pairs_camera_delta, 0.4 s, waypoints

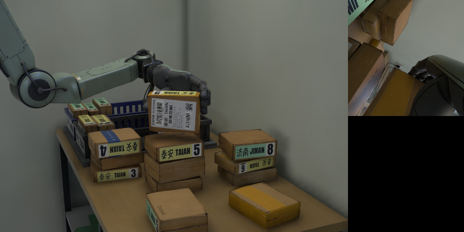R 2 -22 1206, -13 50 -86, 99 2 -14, 115, tips 19 -17 145, 27 132 145, 5 130 147, -16 131 143. Base. Camera 521, -1 -96 -27

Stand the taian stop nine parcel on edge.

position x=-4 y=+3 z=+4 rotation rx=-2.0 ry=-1.1 rz=+0.2 grip=-2 thumb thumb_x=-2 thumb_y=+13 thumb_z=+3 index index_x=+0 index_y=-7 index_z=+2 middle middle_x=+0 middle_y=-7 middle_z=+1 ring ring_x=+0 ring_y=-3 ring_z=+1 | base forward=+0 left=+0 turn_left=+0.0
